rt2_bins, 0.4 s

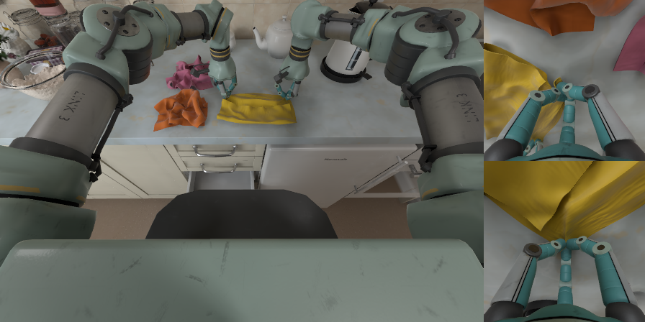R 640 -173 924, 1 0 -100, 96 26 1, 1, tips 0 -5 145, 8 7 142, -6 7 146. L 643 63 922, 0 0 -100, 63 78 0, 6, tips 0 -5 141, -14 -7 135, -9 7 138. Base. Head 0 60. Camera 93 0 1384, 50 0 -87, 0 -100 0

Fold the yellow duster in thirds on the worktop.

0 128 128 128 128 128 128 184 128 128 128 128 128 128 128 128 128 128 128 128 128 128 128 185 128 129 131 129 127 134 128 128 131 128 128 128 128 128
